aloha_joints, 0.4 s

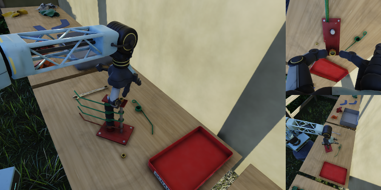R joints 2 17 31 80 -7 83 -22, 666 235 232, 2 4 -100, 65 76 5, 32, tips 0 -29 158, 30 125 157, 0 26 160, -30 124 157. Torso joints 200. Base. Camera 535 -294 716, 30 71 -64, 94 -33 9
[0.044, 0.305, 0.536, 1.391, -0.130, 1.446, -0.386, 0.21, 0.000, -0.029, 0.158, 0.030, 0.125, 0.157, 0.000, 0.026, 0.160, -0.030, 0.124, 0.157, 0.200, 0.000, 0.000, 0.000]

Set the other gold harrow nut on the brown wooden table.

[0.044, 0.305, 0.536, 1.392, -0.130, 1.446, -0.386, 0.14, 0.000, -0.023, 0.158, 0.030, 0.125, 0.156, 0.000, 0.019, 0.160, -0.030, 0.124, 0.157, 0.200, 0.000, 0.000, -0.001]
